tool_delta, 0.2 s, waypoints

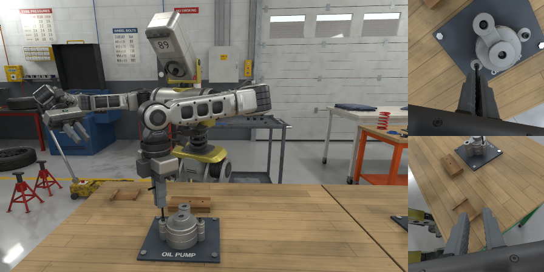R -407 192 714, 68 64 -36, -47 0 -88, 21. L -109 288 482, 0 100 0, 64 0 -77, 5. Base. Camera 404, 0 26 97, 100 1 0

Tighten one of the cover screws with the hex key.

R500500500 L500500497500500500495 B500500500
